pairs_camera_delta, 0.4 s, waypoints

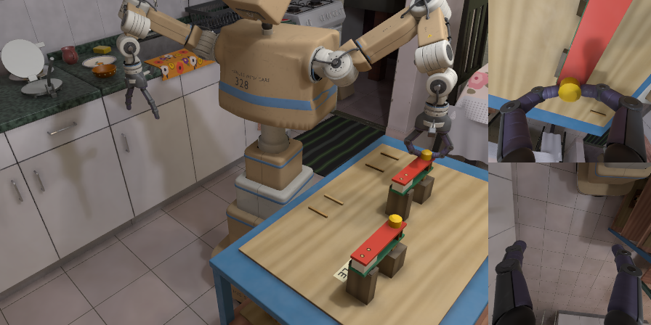R -363 -185 1445, 6 83 55, 81 28 -52, 126, tips 0 -74 146, 0 74 147. L 537 -15 1197, 7 84 54, -92 -15 35, 24, tips 0 21 130, 0 -19 131. Base. Camera 1630, -6 -84 -55

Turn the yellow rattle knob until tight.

R: position x=+0 y=+0 z=+0 rotation rx=-0.1 ry=+0.1 rz=-0.1 | L: position x=+0 y=+0 z=-1 rotation rx=+0.3 ry=+2.9 rz=+1.9 grip=+15 thumb thumb_x=+0 thumb_y=+7 thumb_z=+0 index index_x=+0 index_y=-8 index_z=-1 | base forward=+1 left=+1 turn_left=+0.0
